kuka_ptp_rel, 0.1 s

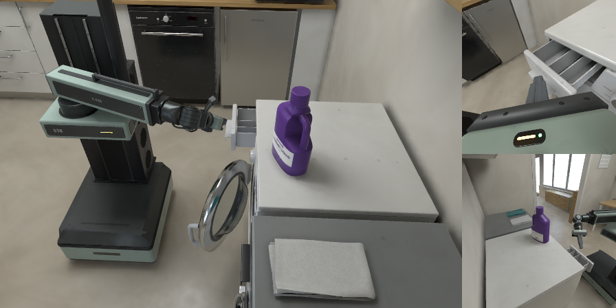R joints -68 9 54 -84 -86, 62 592 835, -72 39 -58, 48 88 0, 0. Torso joints 483. Camera 1145 663 1656, -73 -3 -68, -4 100 1

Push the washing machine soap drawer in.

SET_torso({t1 -3.5})
